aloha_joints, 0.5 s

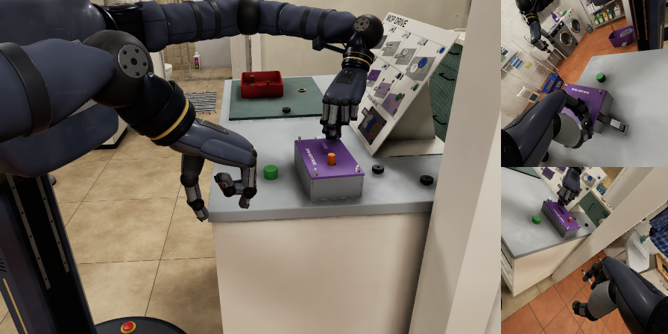R joints 99 54 -95 127 77 -56 32, 452 -107 1006, 0 0 -100, 69 72 0, 27, tips 15 17 124, 15 75 125, 6 43 74, -10 41 66, -21 39 59. L joints 90 59 -95 77 129 -83 -89, 521 321 951, 0 0 -100, 23 97 0, 16, tips 15 -31 124, 23 -60 125, 6 -63 125, -10 -43 56, -22 -42 51. Torso joints 671. Base. Camera 656 -509 1286, -34 83 -45, 93 36 -4
[1.578, 1.022, -1.665, 1.337, 2.246, -1.452, -1.554, 0.16, 0.015, -0.031, 0.124, 0.023, -0.060, 0.125, 0.006, -0.063, 0.125, -0.010, -0.043, 0.056, -0.022, -0.042, 0.051, 1.733, 0.949, -1.652, 2.215, 1.350, -0.985, 0.557, 0.28, 0.015, 0.017, 0.124, 0.015, 0.075, 0.125, 0.006, 0.043, 0.074, -0.010, 0.041, 0.066, -0.021, 0.039, 0.059, 0.671, 0.000, 0.000, 0.000]

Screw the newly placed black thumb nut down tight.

[1.588, 1.213, -1.685, 1.617, 2.085, -1.045, -0.943, 0.34, 0.015, -0.024, 0.124, 0.023, -0.072, 0.126, 0.006, -0.072, 0.126, -0.010, -0.042, 0.058, -0.022, -0.042, 0.054, 1.724, 0.950, -1.658, 2.215, 1.338, -0.977, 0.558, 0.28, 0.015, 0.018, 0.124, 0.015, 0.075, 0.125, 0.006, 0.043, 0.073, -0.010, 0.041, 0.066, -0.021, 0.038, 0.059, 0.675, 0.000, 0.000, 0.000]
